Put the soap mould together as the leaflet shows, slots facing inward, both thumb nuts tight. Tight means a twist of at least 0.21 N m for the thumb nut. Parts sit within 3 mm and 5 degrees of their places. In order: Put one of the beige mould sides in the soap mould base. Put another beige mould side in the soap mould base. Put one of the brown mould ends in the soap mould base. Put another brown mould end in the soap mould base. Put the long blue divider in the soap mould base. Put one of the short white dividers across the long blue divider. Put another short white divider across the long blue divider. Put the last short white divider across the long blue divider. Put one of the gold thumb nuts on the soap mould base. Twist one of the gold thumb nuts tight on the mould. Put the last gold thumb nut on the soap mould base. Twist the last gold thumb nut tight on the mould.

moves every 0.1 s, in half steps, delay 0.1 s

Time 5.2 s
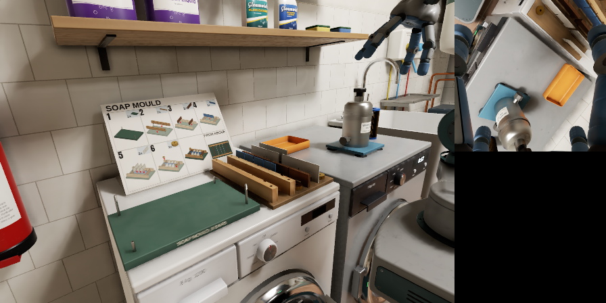C517 R606498424464592512461473588160t500407658i593500658m500593658r407500658e638473362

hold
B495500500
B484500500
B469500500
B456500501
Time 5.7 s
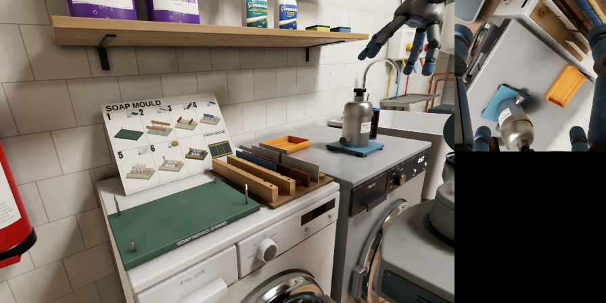C517 R608499420464593512461474588160t500407658i593500658m500593658r407500658e640473360

B448500501
B446500501
B449500500
B457500500
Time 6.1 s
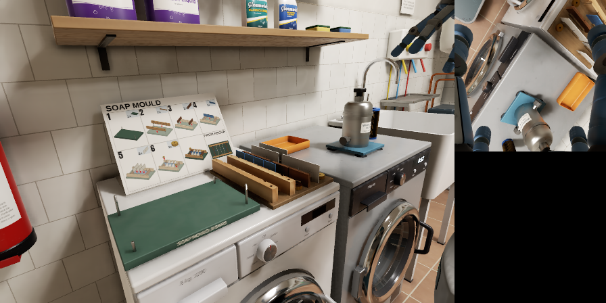C517 R624498400464592512461473588160t500407658i593500658m500593658r407500658e657473338

B469500500
B484500501
B496500503
B501500509
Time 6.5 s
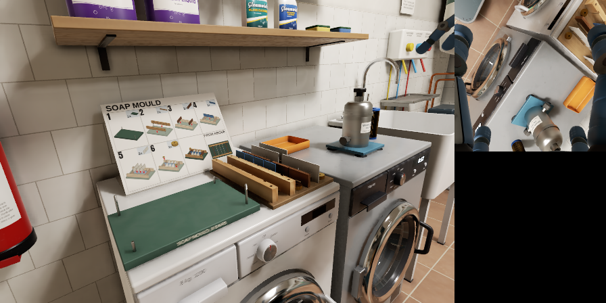C517 R629498393464592512461473588160t500407658i593500658m500593658r407500658e662473331

B501500518
B500500528
B500500536
R498500500 B500500543
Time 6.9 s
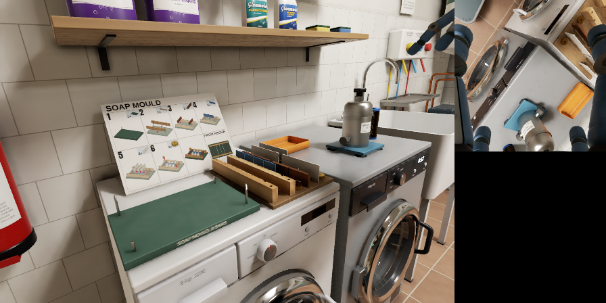C517 R622498392463592509454473585160t500407658i593500658m500593658r407500658e659473333

B500500550
B500500556
B500500562
B500500567
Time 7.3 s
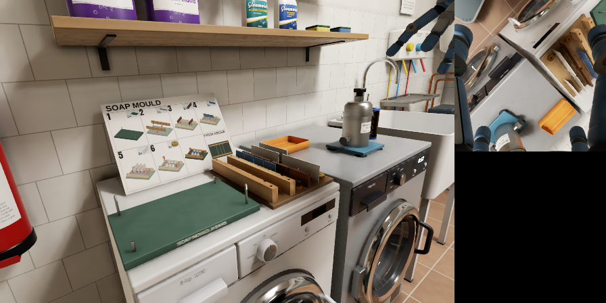C517 R606498388462592502440473576160t500407658i593500658m500593658r407500658e654473337

B500500572
R498500500 B500500576
B500500578
B500500580
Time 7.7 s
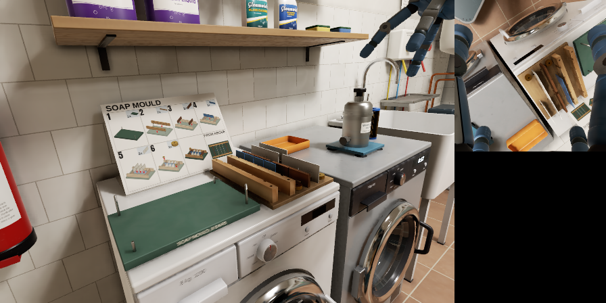C517 R587498379463593494424473560160t500407658i593500658m500593658r407500658e645473340

B500500581
B500500581
B500500580
B500500578
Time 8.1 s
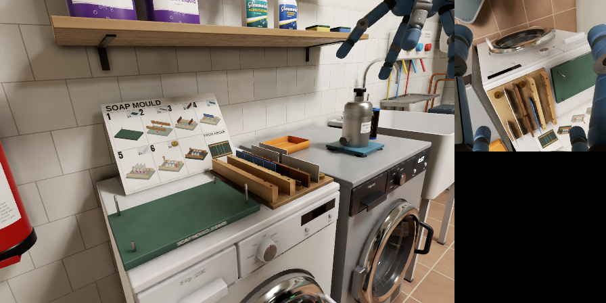C517 R572498366465593486413473542160t500407658i593500658m500593658r407500658e638473340

B500500575
B500500571
B500500566
B500500560
